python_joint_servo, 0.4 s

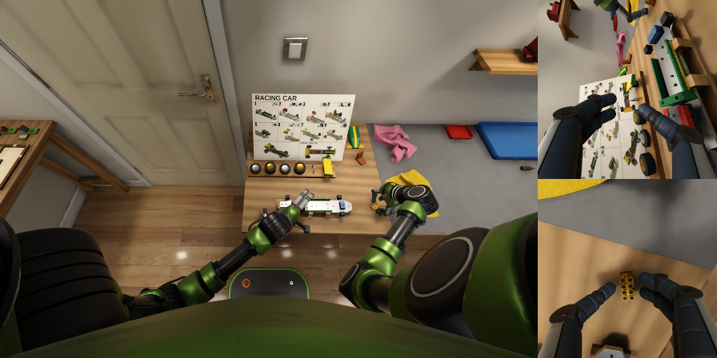R joints 43 0 94 36 -76 113, 424 -458 822, 0 0 -100, -94 -34 0, 31, tips 0 -25 145, 12 24 147, -12 24 147. L joints -52 -12 108 -8 -63 12, 413 -142 928, 73 -62 -29, -21 20 -96, 30, tips 0 24 146, 12 -23 147, -12 -23 146. Torso joints 697. Base. Head 0 62. Camera 96 -1 1684, 47 0 -88, 0 -100 0
right.servo_j([0.756, -0.004, 1.633, 0.635, -1.322, 1.975])
right.gripper.move(0.031)
right.move_thumb(0.000, -0.025, 0.145)
right.move_index(0.012, 0.024, 0.147)
right.move_middle(-0.012, 0.024, 0.147)
left.servo_j([-0.909, -0.218, 1.885, -0.135, -1.100, 0.216])
left.gripper.move(0.030)
left.move_thumb(0.000, 0.024, 0.146)
left.move_index(0.012, -0.023, 0.147)
left.move_middle(-0.012, -0.023, 0.146)
torso.move(0.697)
base.move(0.000, 0.000, 0.000)
head.move(0.000, 1.084)

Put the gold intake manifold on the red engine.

right.move_index(0.012, 0.024, 0.146)
right.move_middle(-0.012, 0.024, 0.146)
left.servo_j([-0.712, -0.281, 1.986, -0.163, -1.145, -0.571])
left.gripper.move(0.029)
left.move_middle(-0.012, -0.022, 0.146)
